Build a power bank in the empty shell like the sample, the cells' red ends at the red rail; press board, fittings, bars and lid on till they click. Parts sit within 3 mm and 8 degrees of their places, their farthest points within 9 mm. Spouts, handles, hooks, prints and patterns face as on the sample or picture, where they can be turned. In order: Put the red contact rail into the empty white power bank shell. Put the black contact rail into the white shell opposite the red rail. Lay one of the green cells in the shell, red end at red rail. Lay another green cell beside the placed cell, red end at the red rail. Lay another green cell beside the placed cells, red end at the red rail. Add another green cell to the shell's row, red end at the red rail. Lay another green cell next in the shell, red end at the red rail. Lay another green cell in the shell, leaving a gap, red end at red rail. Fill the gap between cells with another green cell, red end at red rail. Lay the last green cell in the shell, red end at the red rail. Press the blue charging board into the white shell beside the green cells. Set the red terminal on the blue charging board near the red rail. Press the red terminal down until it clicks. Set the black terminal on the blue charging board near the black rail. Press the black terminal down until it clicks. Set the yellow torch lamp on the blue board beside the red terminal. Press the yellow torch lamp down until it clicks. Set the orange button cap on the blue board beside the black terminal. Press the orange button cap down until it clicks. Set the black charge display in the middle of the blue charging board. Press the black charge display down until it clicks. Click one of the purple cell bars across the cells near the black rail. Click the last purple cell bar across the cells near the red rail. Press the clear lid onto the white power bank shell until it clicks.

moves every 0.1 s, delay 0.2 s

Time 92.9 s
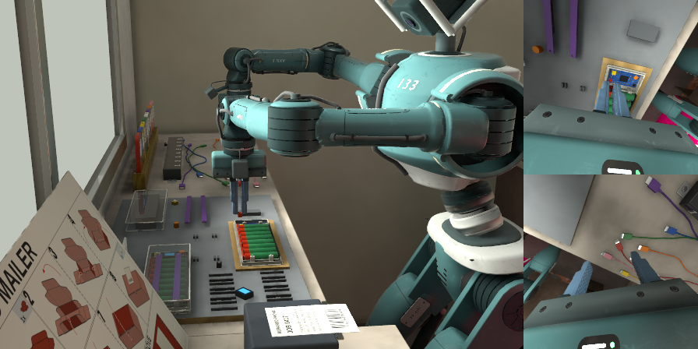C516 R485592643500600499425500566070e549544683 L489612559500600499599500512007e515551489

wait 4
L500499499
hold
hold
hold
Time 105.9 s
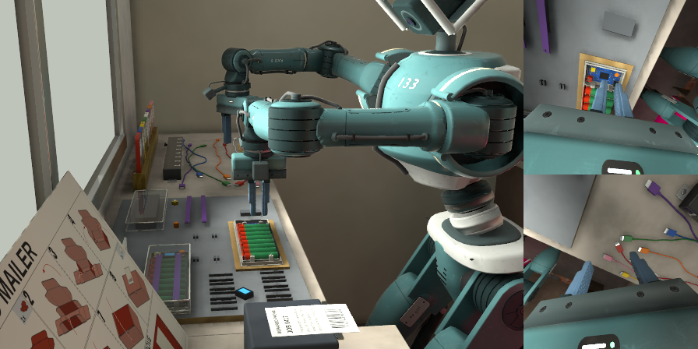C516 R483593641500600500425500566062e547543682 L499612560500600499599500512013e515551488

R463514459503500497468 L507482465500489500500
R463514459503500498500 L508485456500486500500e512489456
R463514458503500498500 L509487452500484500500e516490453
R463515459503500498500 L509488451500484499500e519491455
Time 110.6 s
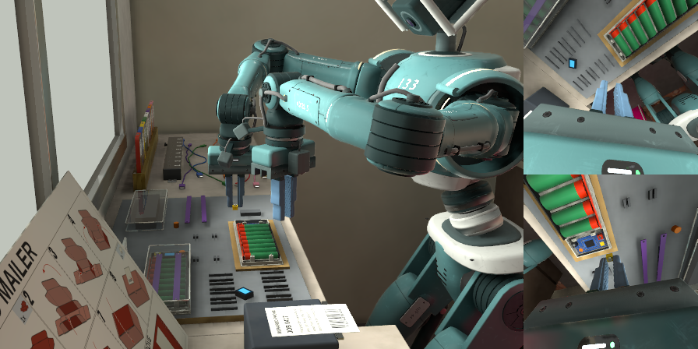C516 R486608567498599515400499494011e504537629 L510594501500600499570500571013e546543435

hold
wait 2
R500505500
R500510500
R500513500
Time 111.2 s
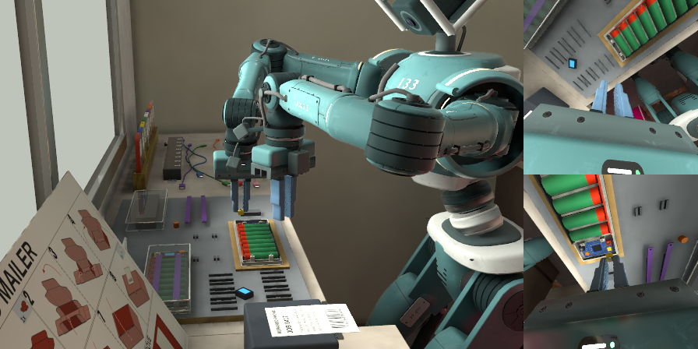C516 R489610564498599515401499489011e503537627 L510594501500600499570500571013e546543435

R499512500
R500509500
R500506500
hold
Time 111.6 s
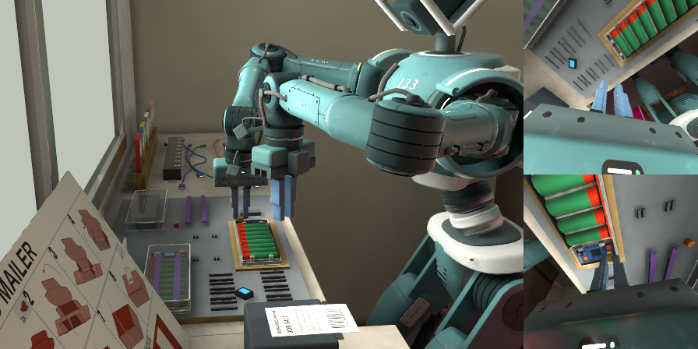C516 R489615564498599515401499489011e503540627 L510594501500600499570500571013e546543435

hold
hold
R500501500500500500510
R500501500500500500506
hold
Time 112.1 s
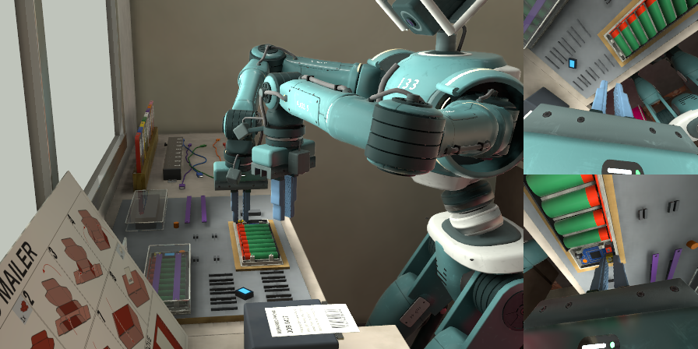C516 R489616564498599515401499489011e503540626 L510594501500600499570500571013e546543435

hold
R499498500
R499493500
R501492499498500500500
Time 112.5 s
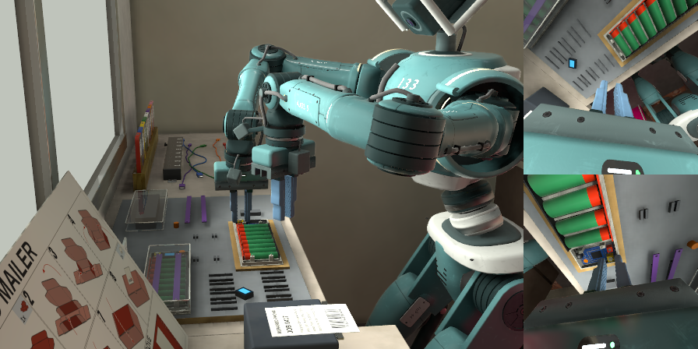C516 R489616564498599515401499489016e503540626 L510594501500600499570500571013e546543435

R506495498493500499500
R508499497490500499500
R508501497489500499500
R506502498492500499500
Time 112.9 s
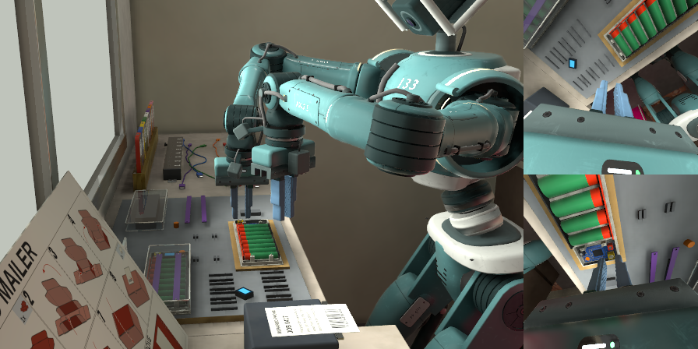C516 R490614564498599511401499489017e503540629 L510594501500600499570500571013e546543435

R503503499
R500507500
R500511500
R500514500
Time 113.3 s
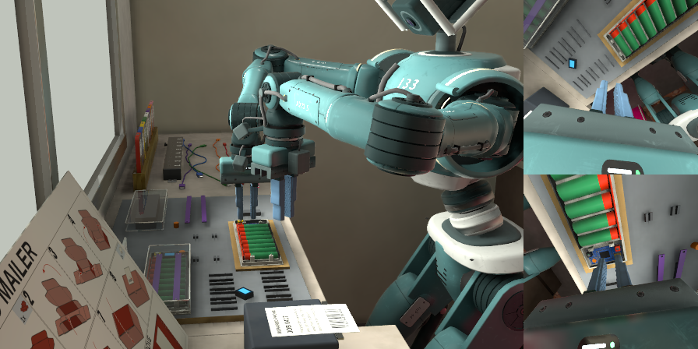C516 R492614563499600499401499489017e505542635 L510594501500600499570500571013e546543435

R500518501
R501520501
R501520501
R501515501
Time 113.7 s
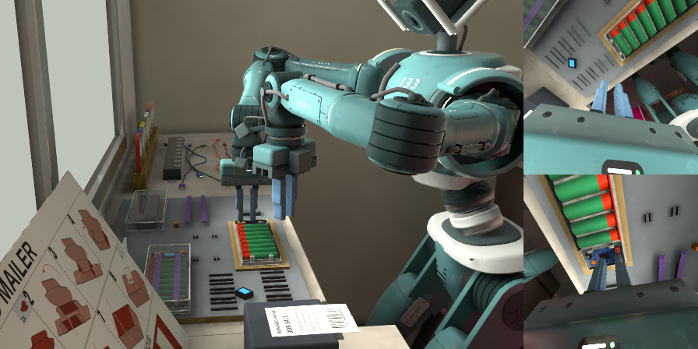C516 R492616563498600499401498489016e505542635 L511593502500600499570500571013e546543435

R500505501
R500497501
R500491500
R500489500
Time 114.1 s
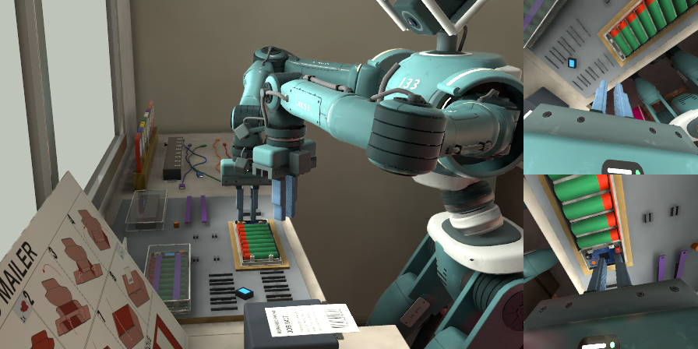C516 R492615563498600499401498489016e505542635 L511594501500600499570500571013e546543435

hold
hold
R500500500 L500501500
hold
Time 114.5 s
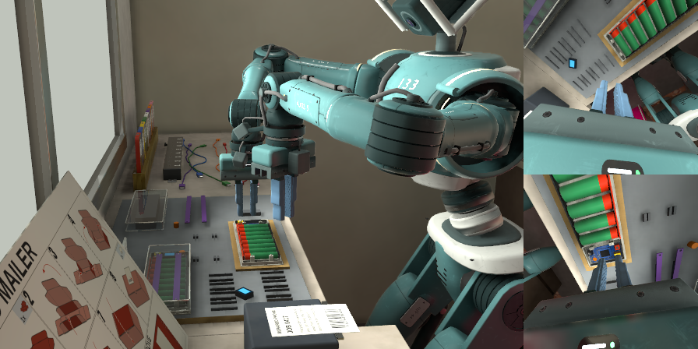C516 R492612563499600500401499489017e505541635 L510594501500600499570500571013e546543435

R495495500500503500504
R485485500500508500500
R472483499500515500500
R460491499500522500500e497497489
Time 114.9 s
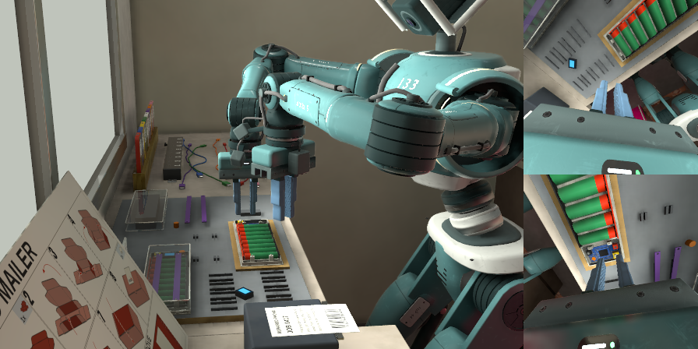C516 R491612563499600500400499491020e505541635 L510594501500600499570500571013e546543435

R453499499500526500500e495501484
R451501499500528500500e494503480
R453502499500527500500
R455505499500526501500
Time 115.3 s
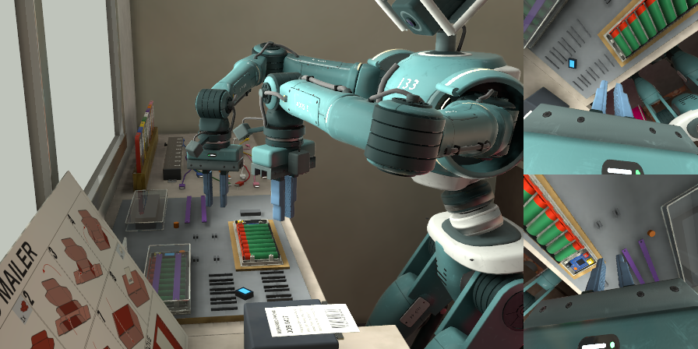C516 R473607562500600499403500524021e504539631 L510594501500600499570500571013e546543435

R463508499500521501500
R474509499500514501500
R486507500500508501500
R494504500
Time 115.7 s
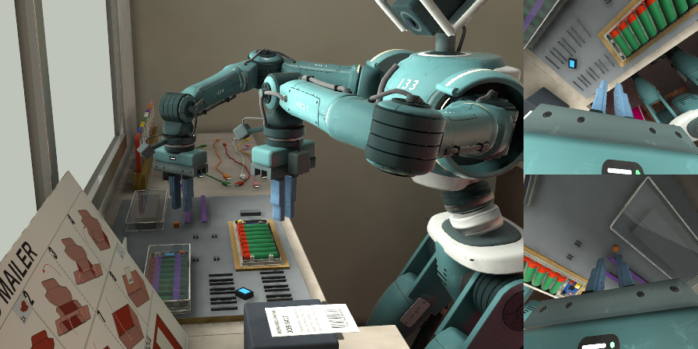C516 R458609562500600499415501553021e502543621 L510594501500600499570500571013e546543435

hold
hold
R500500500500500500500
hold
hold
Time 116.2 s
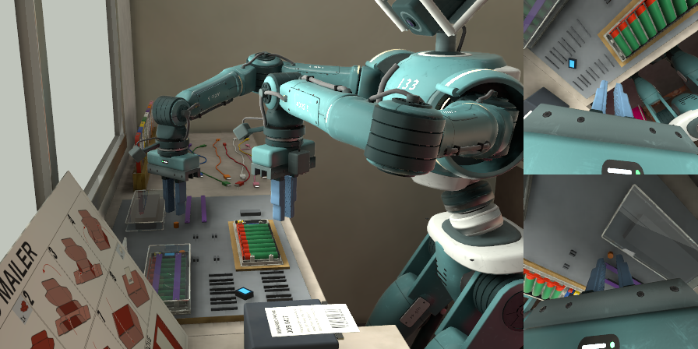C516 R454611562499600499420500560021e501544619 L510594501500600499570500571013e546543435

R500506499
R500512499
R500514500
R500513500
R501510500
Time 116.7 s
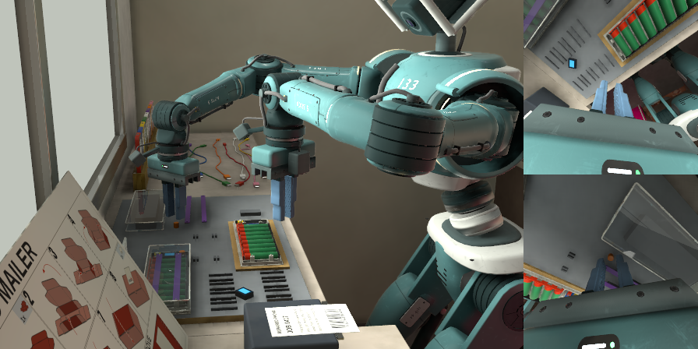C516 R454613561500600499420500560021e501546619 L510594501500600499570500571013e546543435

R500506500
R500502500
R500501500
hold
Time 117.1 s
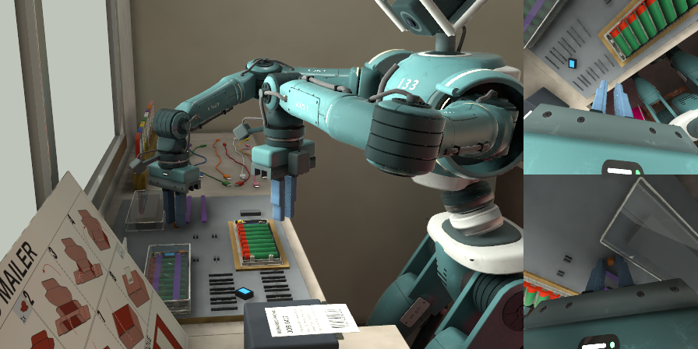C516 R454617561500600499420500560021e501548618 L510594501500600499570500571013e546543435

hold
R500500500500500500480
hold
hold
hold
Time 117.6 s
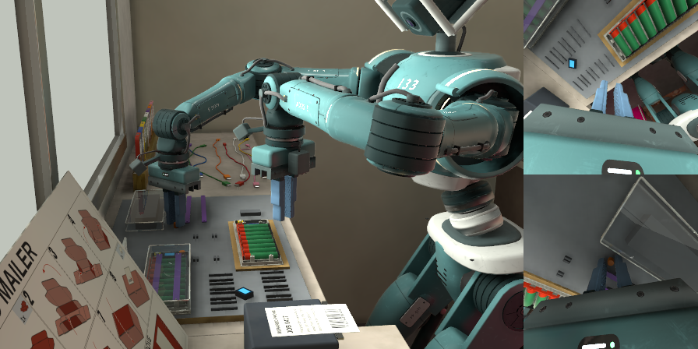C516 R454617561499600499420500559013e501548618 L510594501500600499570500571013e546543435

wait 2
R500494500
R500484500
R506476500500497500500
R518474501500492500500
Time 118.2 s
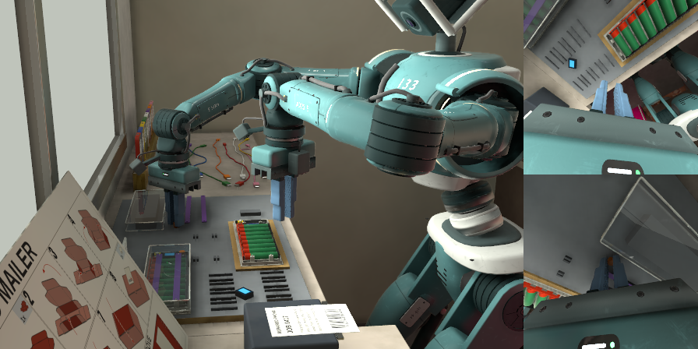C516 R454617561500600499420500559010e501547618 L510594501500600499570500571013e546543435

R533480502500485500500
R548490502500478499500
R557498502500474499500e508489526
R560501502500472499500 Le500496501
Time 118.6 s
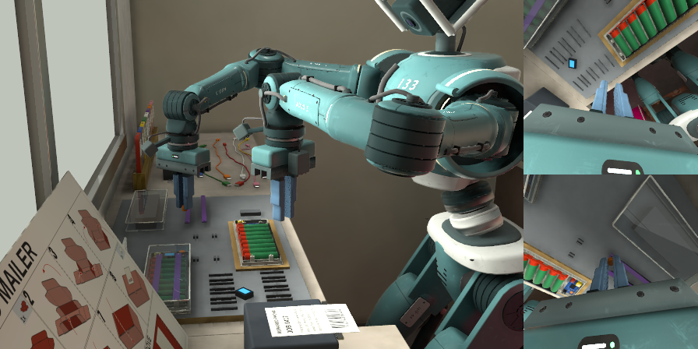C516 R459608562499600499415500553010e502541624 L510594501500600499570500571013e546543435

R559503503500473499500
R556506503500474499500
R547508502500479499500
R532509501500485499500
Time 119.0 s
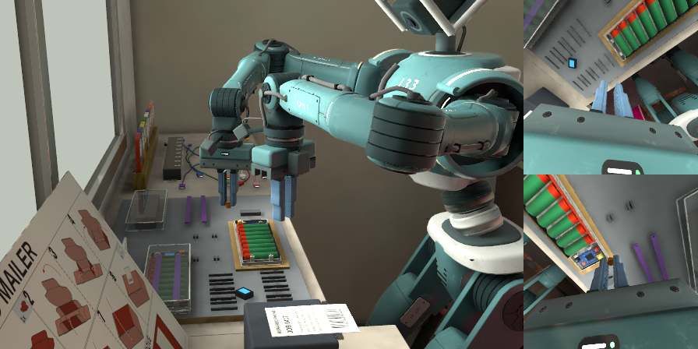C516 R485607563499600499401499513010e505537634 L510594501501600499570500571013e546542435

R518507500500492499500
R507504500500497500500
R502501500
hold
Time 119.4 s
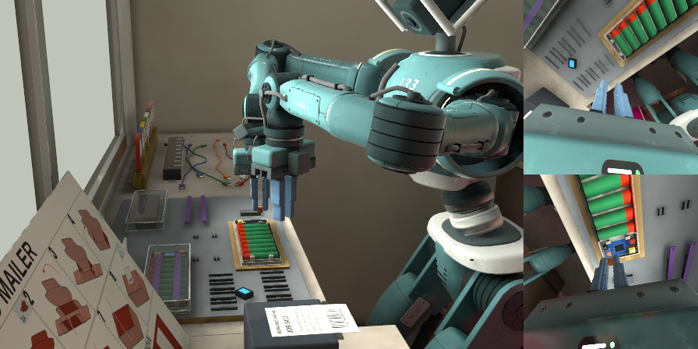C516 R500610564500600499401500490010e506539637 L510594501500600499570500571013e546542435

hold
R499505500
R499510499500499500500
R499512499
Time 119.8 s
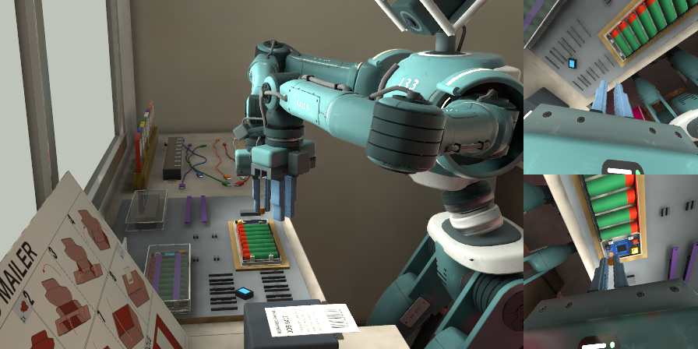C516 R500611564499600499401499489010e506539637 L510594501500600499570500571013e546542435

R500511500
R500509500
R500506500
hold
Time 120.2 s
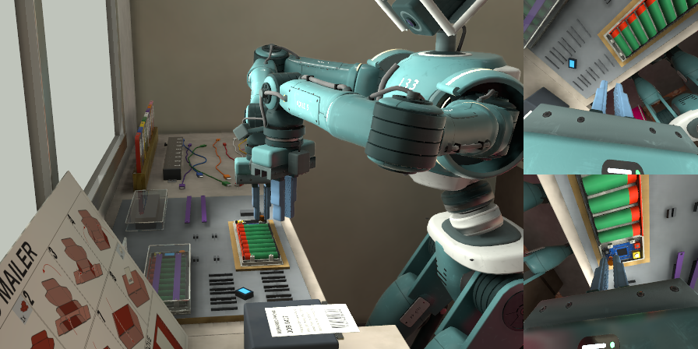C516 R500615564500600499401500488010e505541636 L510594501500600499570500571013e546542435

hold
hold
R500500500500500500510
R500500500500500500506
hold
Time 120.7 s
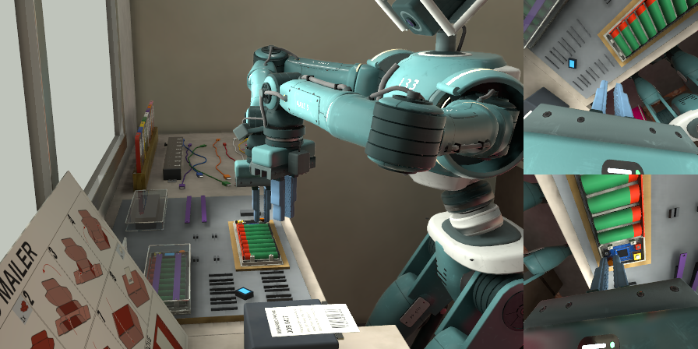C516 R500616564500600499401499488010e505542636 L510594501500600499570500571013e546542435

hold
R500498500
R500493500
R497492500
R491496500
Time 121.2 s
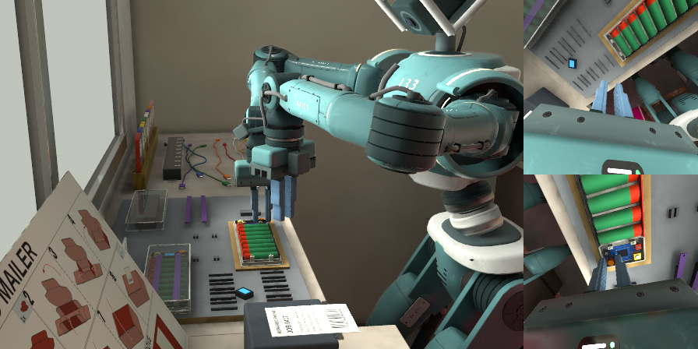C516 R500616564500600499401499488016e505542636 L510594501500600499570500571013e546542435

R489501500
R494503499
R499506499
R500511500
